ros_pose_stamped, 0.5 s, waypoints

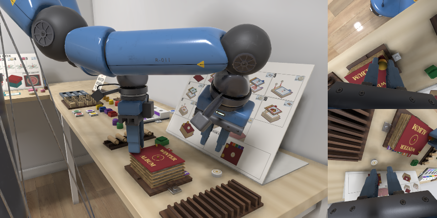R 605 -226 113, -11 49 -86, -88 35 32, 24. L 423 -154 70, 0 0 -100, 14 99 0, 21. Base. Camera 532 -716 317, -6 96 -26, 100 6 -2
right_pose: {position: {x: 0.6045, y: -0.2263, z: 0.1135}, orientation: {x: -0.513, y: 0.817, z: 0.248, w: 0.086}}
right_gripper: {position: 0.0236}
left_pose: {position: {x: 0.4229, y: -0.1540, z: 0.0695}, orientation: {x: -0.072, y: -0.997, z: 0.000, w: 0.000}}
left_gripper: {position: 0.0214}
base: {forward: 0.0000, left: 0.0000, turn_left: 0.000}

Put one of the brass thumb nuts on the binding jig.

right_pose: {position: {x: 0.6046, y: -0.2264, z: 0.1134}, orientation: {x: -0.513, y: 0.817, z: 0.248, w: 0.086}}
left_pose: {position: {x: 0.4233, y: -0.1541, z: 0.0693}, orientation: {x: -0.582, y: -0.813, z: 0.000, w: 0.000}}
left_gripper: {position: 0.0130}
base: {forward: -0.0001, left: 0.0000, turn_left: 0.000}
